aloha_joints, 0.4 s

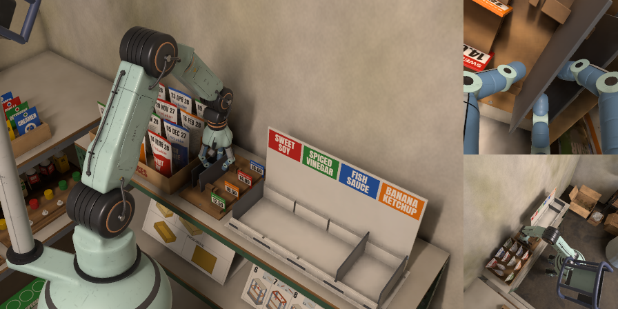R joints 15 25 110 4 38 -88, 433 -119 75, 0 1 -100, 34 94 1, 35, tips 0 -26 147, 22 13 147, -22 12 147. Torso joints 284. Base. Camera -719 -572 1146, 72 26 -64, 33 -94 -1
[0.264, 0.434, 1.928, 0.065, 0.659, -1.534, 0.25, 0.000, -0.026, 0.147, 0.022, 0.013, 0.147, -0.022, 0.012, 0.147, 0.284, 0.000, 0.000, 0.000]

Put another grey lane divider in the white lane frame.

[0.264, 0.434, 1.927, 0.065, 0.660, -1.534, 0.11, 0.000, -0.013, 0.147, 0.013, 0.008, 0.147, -0.014, 0.008, 0.147, 0.284, 0.000, 0.000, 0.000]
